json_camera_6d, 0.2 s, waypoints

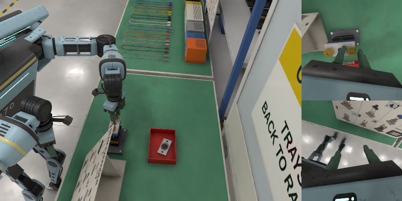R -372 170 941, -5 70 71, 40 66 -63, 70. L -164 72 1170, -5 71 70, 40 -63 66, 37. Base. Camera 1041, 4 -71 -71
{"right": {"position": [-0.372, 0.170, 0.941], "rotation": [0.915, -0.257, 0.312, 0.401, 0.664, -0.631], "gripper": 0.070}, "left": {"position": [-0.164, 0.072, 1.170], "rotation": [-0.917, -0.311, 0.250, 0.396, -0.634, 0.664], "gripper": 0.037}, "base": [0.000, 0.000, 0.000]}

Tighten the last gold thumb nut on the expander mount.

{"right": {"position": [-0.372, 0.170, 0.942], "rotation": [0.910, -0.264, 0.319, 0.412, 0.656, -0.632], "gripper": 0.070}, "left": {"position": [-0.163, 0.072, 1.170], "rotation": [-0.908, 0.268, -0.323, -0.418, -0.653, 0.632], "gripper": 0.037}, "base": [0.001, 0.000, 0.000]}
